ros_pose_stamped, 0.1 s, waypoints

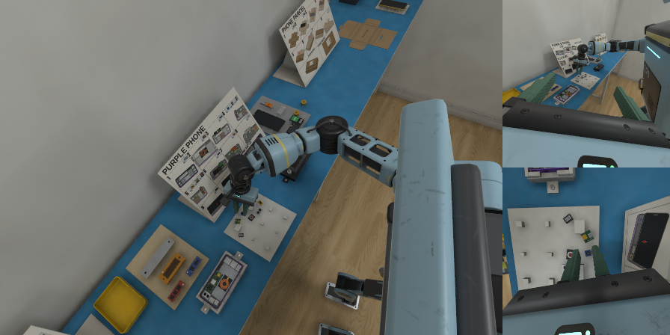R 554 -182 887, 1 35 -94, 100 -4 0, 23. L 341 329 1188, 29 -94 -16, -95 -26 -15, 110. Base. Camera 337 77 1760, 24 -44 -87, -95 -31 -10
right_pose: {position: {x: 0.5539, y: -0.1825, z: 0.8871}, orientation: {x: -0.708, y: -0.684, z: -0.126, w: 0.121}}
right_gripper: {position: 0.0228}
left_pose: {position: {x: 0.3408, y: 0.3292, z: 1.1878}, orientation: {x: 0.574, y: -0.500, z: 0.550, w: 0.344}}
left_gripper: {position: 0.1100}
base: {forward: 0.0000, left: 0.0000, turn_left: 0.000}

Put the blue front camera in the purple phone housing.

right_pose: {position: {x: 0.5541, y: -0.1826, z: 0.8852}, orientation: {x: -0.709, y: -0.683, z: -0.129, w: 0.120}}
left_pose: {position: {x: 0.3396, y: 0.3290, z: 1.1889}, orientation: {x: 0.575, y: -0.499, z: 0.550, w: 0.344}}
base: {forward: 0.0001, left: 0.0002, turn_left: 0.000}
